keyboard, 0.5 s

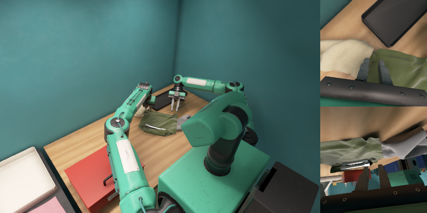R 122 766 972, -17 59 -79, 98 0 -21, 22. L -52 771 995, 9 92 39, 98 -1 -21, 22. Base. Camera 841, 2 61 79, 100 -3 0

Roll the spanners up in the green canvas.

R> d5 r34 w4 i8 q3 l1 z6 L> a10 r38 s18 k3 q7 z9
